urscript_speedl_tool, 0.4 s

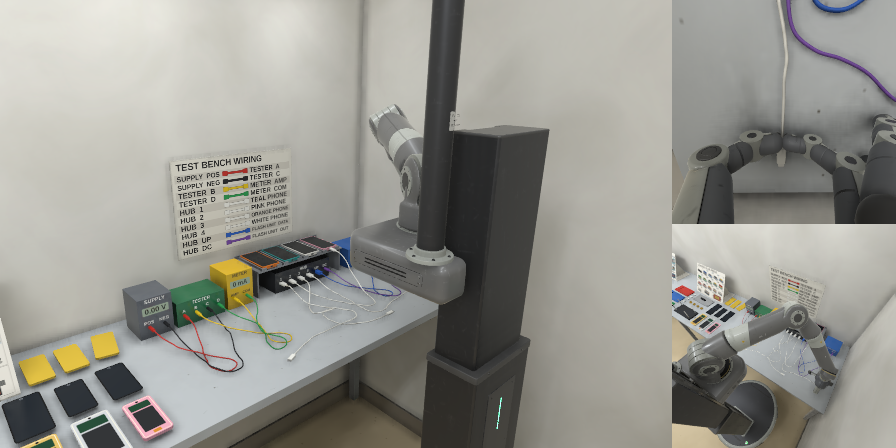R 327 717 1588, -1 100 2, -66 -2 75, 0, tips 0 -13 158, 30 116 164, 0 7 160, -30 116 164. Base. Camera 721, 0 30 96, 100 -1 0

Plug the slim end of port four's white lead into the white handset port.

speedl(in_tool([0.000, 0.000, -0.014, 0.00, 0.00, 0.00]), a=5)
rq_move(255)
set_thumb([0.000, 0.002, -0.001])
set_index([0.000, -0.008, 0.007])
set_middle([0.000, 0.000, 0.000])
set_ring([0.000, -0.007, 0.006])
set_base([0.000, 0.000, 0.000])
